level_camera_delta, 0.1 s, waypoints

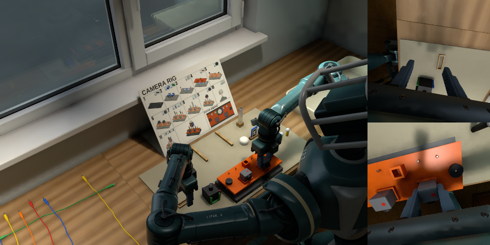R 248 1100 1026, 0 100 0, 79 0 61, 35. L -54 1072 852, 0 100 0, -53 0 85, 60. Base. Camera 1188, -3 65 76, 100 5 0

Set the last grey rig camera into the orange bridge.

R500501500501499500513 L500500500500501500500 B500500500
